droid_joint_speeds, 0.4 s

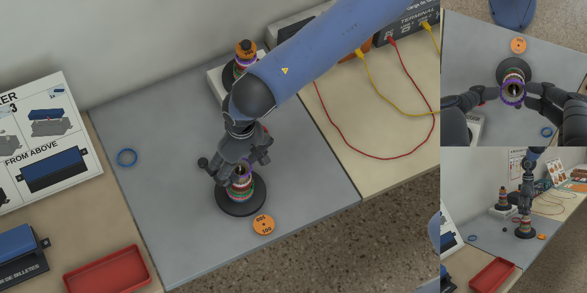R joints 123 17 -112 115 -66 23 98, 631 43 142, 0 1 -100, 0 100 1, 43, tips 0 -36 160, 15 29 161, -15 30 161. Torso joints 600. Base. Camera 46 493 1584, 40 -27 -88, -61 -79 -3

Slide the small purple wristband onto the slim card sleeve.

[-0.06, 0.11, 0.02, 0.08, 0.10, -0.15, 0.02, 0.74, 0.000, 0.000, 0.000, 0.000, 0.000, 0.000, 0.000, 0.000, 0.000, 0.000, 0.000, 0.000, 0.000]
